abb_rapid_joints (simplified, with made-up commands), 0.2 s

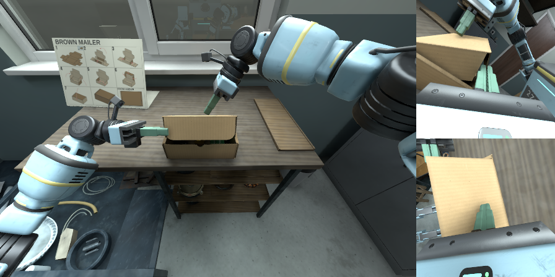R joints 141 10 -105 52 137 -76 -50, 643 1 882, -13 51 -85, 99 -2 -16, 0. L joints 72 37 -24 98 127 -66 -33, 537 124 881, 0 -100 -1, -87 0 50, 2. Torso joints 245. Base. Head 0 45. Camera 244 0 1147, 71 0 -71, 0 -100 0
T_ROB_R: MoveAbsJ [140.7,9.9,-104.6,51.9,137.2,-76.2,-50.1], v10, fine, tool0;
T_ROB_R: g_MoveTo 0.0;
T_ROB_L: MoveAbsJ [71.8,37.0,-24.3,98.5,126.5,-65.9,-32.9], v10, fine, tool0;
T_ROB_L: g_MoveTo 1.9;
Set_torso [245.3];
Set_base [0.0,0.0,0.0];
Set_head [0.0,45.0];

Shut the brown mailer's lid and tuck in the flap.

T_ROB_R: MoveAbsJ [140.6,9.9,-104.6,51.9,137.2,-76.1,-50.2], v10, fine, tool0;
T_ROB_L: MoveAbsJ [71.5,35.7,-23.2,97.6,125.7,-66.8,-38.4], v30, fine, tool0;
T_ROB_L: g_MoveTo 12.0;
